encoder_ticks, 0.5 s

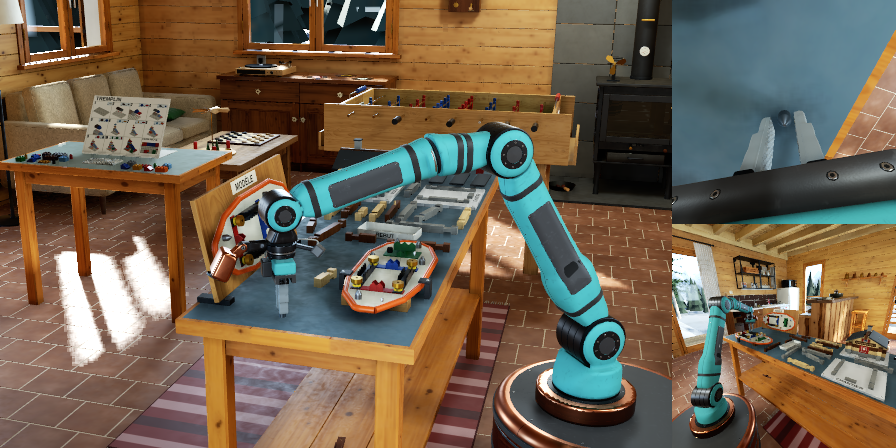R joints -11 25 80 0 75 5, 883 166 27, -1 0 -100, -11 99 0, 24. Base. Camera 965 1904 735, -11 -95 -28, -99 12 0
1917,2336,2959,2046,2897,2105,24,0,0,2048

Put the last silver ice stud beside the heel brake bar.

1918,2337,2973,2047,2879,2104,24,0,0,2048
